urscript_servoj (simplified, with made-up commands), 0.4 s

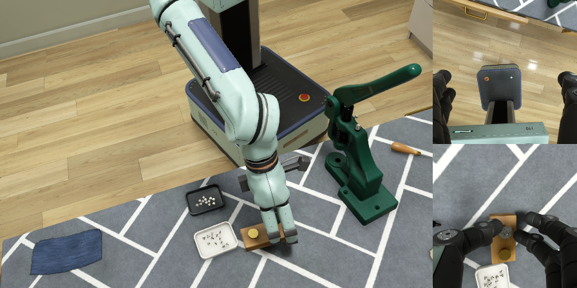R joints 39 68 38 49 -75 67 2, 769 -525 46, 22 1 -98, 89 -42 19, 23, tips 0 -14 175, 15 39 178, -15 24 178. L joints -45 38 -8 81 -37 88 107, 525 -86 381, 0 0 -100, 0 -100 0, 152, tips 0 92 177, 15 -91 178, -15 -91 178. Torso joints 519. Camera 1074 -784 811, -56 28 -78, 57 81 -11
right: servoj([0.6855, 1.1873, 0.6645, 0.8529, -1.3018, 1.1763, 0.0389])
right: rq_move(216)
right: set_thumb([0.000, -0.014, 0.175])
right: set_index([0.015, 0.039, 0.178])
right: set_middle([-0.015, 0.024, 0.178])
left: servoj([-0.7776, 0.6662, -0.1328, 1.4175, -0.6477, 1.5312, 1.8645])
left: rq_move(0)
left: set_thumb([0.000, 0.092, 0.177])
left: set_index([0.015, -0.091, 0.178])
left: set_middle([-0.015, -0.091, 0.178])
set_torso([0.519])

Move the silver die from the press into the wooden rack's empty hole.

right: servoj([0.6873, 1.1902, 0.6645, 0.8545, -1.3020, 1.1704, 0.0413])
right: set_thumb([0.000, -0.016, 0.173])
right: set_index([0.015, 0.039, 0.179])
right: set_middle([-0.015, 0.025, 0.178])
left: servoj([-0.7776, 0.6669, -0.1329, 1.4159, -0.6481, 1.5326, 1.8637])
